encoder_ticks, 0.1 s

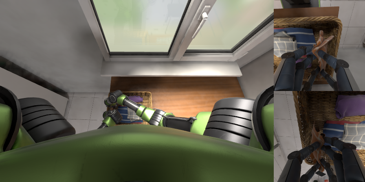R joints -57 11 69 35 -53 128, 294 218 153, -7 0 -100, 11 -99 -1, 2, tips 0 -7 142, 12 19 144, -12 5 149. L joints -39 -37 109 -37 -92 -51, 211 216 153, 12 0 -99, 13 99 2, 3, tips 0 4 144, 12 -22 145, -12 -9 150. Torso joints 842. Base. Head 0 69. Camera 87 2 1072, 36 0 -93, 0 -100 0
1399,2168,2836,2441,1441,3500,2,0,-7,142,12,19,144,-12,5,149,1603,1631,3294,1624,999,1472,3,0,4,144,12,-22,145,-12,-9,150,842,0,0,2048,2048,2830

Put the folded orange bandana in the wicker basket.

1399,2170,2821,2447,1452,3490,0,0,7,136,12,11,142,-12,-16,137,1602,1636,3278,1624,1007,1479,0,0,-2,141,12,-20,145,-12,8,143,842,0,0,2048,2047,2830
